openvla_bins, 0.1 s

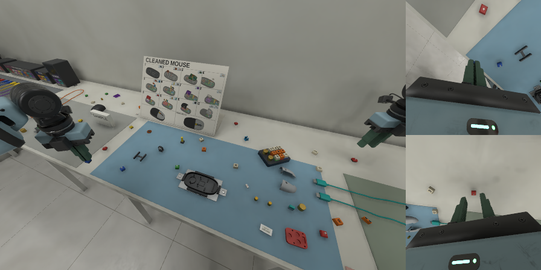R 595 31 520, -2 73 69, 100 2 1, 30. L -389 72 480, 0 73 68, 98 -13 14, 3. Base. Head 0 43. Camera 459, 0 -73 -68

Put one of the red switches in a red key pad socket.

128 133 131 128 125 125 70 128 128 128 128 128 128 6 128 128 128 128 128
